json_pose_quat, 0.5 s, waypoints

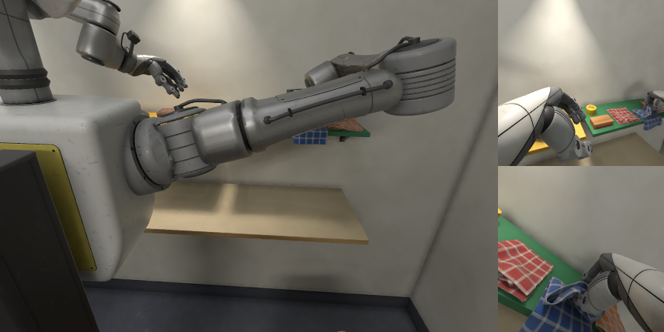R 612 -539 393, 37 -10 -93, 92 -11 38, 0, tips 17 43 134, 26 55 136, 3 49 134, -11 49 130. L 469 -104 502, 18 -64 -75, -97 1 -24, 41, tips 14 -22 134, 25 -80 135, 7 -80 135, -11 -80 131. Base. Camera -325 -362 622, 91 4 -42, 6 -100 2
{"right": {"position": [0.612, -0.539, 0.393], "rotation": [0.162, 0.736, 0.649, 0.106], "gripper": 0.000, "thumb": [0.017, 0.043, 0.134], "index": [0.026, 0.055, 0.136], "middle": [0.003, 0.049, 0.134], "ring": [-0.011, 0.049, 0.130]}, "left": {"position": [0.469, -0.104, 0.502], "rotation": [0.160, 0.626, -0.693, 0.319], "gripper": 0.041, "thumb": [0.014, -0.022, 0.134], "index": [0.025, -0.080, 0.135], "middle": [0.007, -0.080, 0.135], "ring": [-0.011, -0.080, 0.131]}, "base": [0.000, 0.000, 0.000]}

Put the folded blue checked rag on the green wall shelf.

{"right": {"position": [0.604, -0.538, 0.388], "rotation": [0.156, 0.737, 0.650, 0.103], "thumb": [0.021, 0.077, 0.116], "index": [0.020, 0.033, 0.126], "middle": [0.006, 0.041, 0.130], "ring": [-0.011, 0.051, 0.131]}, "left": {"gripper": 0.042}}
